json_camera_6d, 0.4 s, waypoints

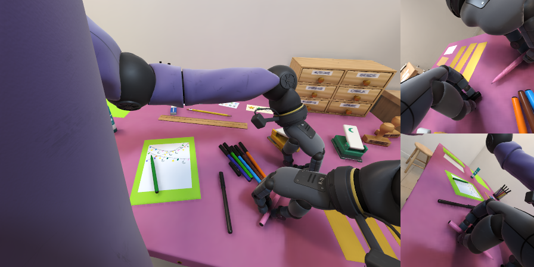R 132 140 313, -13 72 68, -73 -53 43, 3, tips 17 29 105, 26 48 107, 7 48 107. L 223 82 392, 0 78 62, -75 -41 51, 4, tips 16 -30 105, 26 -50 106, 7 -50 106. Camera 1068, 0 -80 -60
{"right": {"position": [0.132, 0.140, 0.313], "rotation": [-0.673, 0.441, -0.593, -0.728, -0.534, 0.429], "gripper": 0.003, "thumb": [0.017, 0.029, 0.105], "index": [0.026, 0.048, 0.107], "middle": [0.007, 0.048, 0.107]}, "left": {"position": [0.223, 0.082, 0.392], "rotation": [-0.656, 0.467, -0.592, -0.755, -0.408, 0.514], "gripper": 0.004, "thumb": [0.016, -0.030, 0.105], "index": [0.026, -0.050, 0.106], "middle": [0.007, -0.050, 0.106]}}

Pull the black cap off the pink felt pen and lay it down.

{"right": {"position": [0.132, 0.142, 0.314], "rotation": [-0.673, 0.441, -0.594, -0.729, -0.533, 0.430], "gripper": 0.008, "thumb": [0.017, 0.025, 0.105], "index": [0.026, 0.051, 0.107], "middle": [0.007, 0.051, 0.107]}, "left": {"position": [0.222, 0.082, 0.392], "rotation": [-0.655, 0.468, -0.593, -0.755, -0.408, 0.513], "gripper": 0.008, "thumb": [0.016, -0.027, 0.105], "index": [0.026, -0.053, 0.106], "middle": [0.007, -0.053, 0.106]}}
